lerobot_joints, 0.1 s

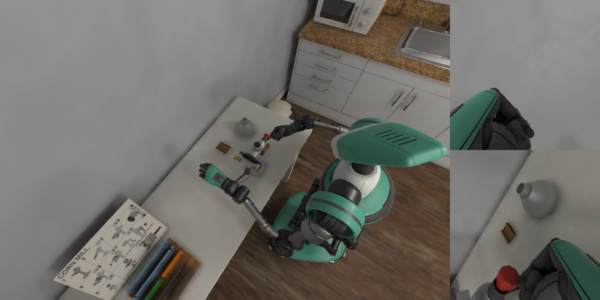R joints 4 39 -12 133 46 -58 115, 455 -87 183, 29 94 -17, 69 -34 -64, 0, tips 21 44 80, 17 48 124, 6 43 74, -10 40 66, -22 38 60. L joints 18 24 8 122 19 -41 19, 589 298 335, 85 -12 -52, -53 -15 -83, 0, tips 21 -44 80, 17 -48 124, 6 -44 75, -10 -40 66, -22 -39 59. Torso joints 299. Base. Camera 167 568 1257, 36 -36 -86, -80 -59 -9
{"right_j1.pos": 4.1, "right_j2.pos": 39.0, "right_j3.pos": -11.6, "right_j4.pos": 132.7, "right_j5.pos": 46.5, "right_j6.pos": -57.7, "right_j7.pos": 115.3, "right_grip.pos": 0, "right_thumb_x.pos": 21.0, "right_thumb_y.pos": 43.9, "right_thumb_z.pos": 80.3, "right_index_x.pos": 17.2, "right_index_y.pos": 47.9, "right_index_z.pos": 124.5, "right_middle_x.pos": 5.9, "right_middle_y.pos": 43.4, "right_middle_z.pos": 74.0, "right_ring_x.pos": -10.3, "right_ring_y.pos": 39.9, "right_ring_z.pos": 66.4, "right_little_x.pos": -22.5, "right_little_y.pos": 38.3, "right_little_z.pos": 60.2, "left_j1.pos": 17.6, "left_j2.pos": 23.9, "left_j3.pos": 8.3, "left_j4.pos": 121.8, "left_j5.pos": 18.8, "left_j6.pos": -41.0, "left_j7.pos": 19.2, "left_grip.pos": 0, "left_thumb_x.pos": 20.9, "left_thumb_y.pos": -44.2, "left_thumb_z.pos": 80.1, "left_index_x.pos": 17.5, "left_index_y.pos": -47.6, "left_index_z.pos": 124.4, "left_middle_x.pos": 6.1, "left_middle_y.pos": -43.7, "left_middle_z.pos": 74.5, "left_ring_x.pos": -10.4, "left_ring_y.pos": -40.1, "left_ring_z.pos": 66.3, "left_little_x.pos": -22.2, "left_little_y.pos": -38.9, "left_little_z.pos": 59.3, "t1.pos": 299.5, "forward.pos": 0.0, "left.pos": 0.0, "turn_left.pos": 0.0}

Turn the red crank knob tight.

{"right_j1.pos": 4.6, "right_j2.pos": 39.5, "right_j3.pos": -10.5, "right_j4.pos": 134.5, "right_j5.pos": 47.2, "right_j6.pos": -59.4, "right_j7.pos": 116.5, "right_grip.pos": 0, "right_thumb_x.pos": 21.3, "right_thumb_y.pos": 44.0, "right_thumb_z.pos": 80.0, "right_index_x.pos": 16.9, "right_index_y.pos": 47.5, "right_index_z.pos": 124.0, "right_middle_x.pos": 5.9, "right_middle_y.pos": 43.4, "right_middle_z.pos": 74.0, "right_ring_x.pos": -10.4, "right_ring_y.pos": 40.2, "right_ring_z.pos": 66.6, "right_little_x.pos": -22.4, "right_little_y.pos": 38.3, "right_little_z.pos": 60.2, "left_j1.pos": 17.6, "left_j2.pos": 23.8, "left_j3.pos": 8.3, "left_j4.pos": 121.7, "left_j5.pos": 18.7, "left_j6.pos": -40.9, "left_j7.pos": 19.2, "left_grip.pos": 0, "left_thumb_x.pos": 21.3, "left_thumb_y.pos": -43.9, "left_thumb_z.pos": 80.0, "left_index_x.pos": 17.3, "left_index_y.pos": -46.9, "left_index_z.pos": 124.6, "left_middle_x.pos": 6.1, "left_middle_y.pos": -43.5, "left_middle_z.pos": 75.2, "left_ring_x.pos": -10.4, "left_ring_y.pos": -39.7, "left_ring_z.pos": 66.5, "left_little_x.pos": -22.2, "left_little_y.pos": -38.5, "left_little_z.pos": 59.7, "t1.pos": 299.6, "forward.pos": 0.2, "left.pos": 0.0, "turn_left.pos": 0.0}
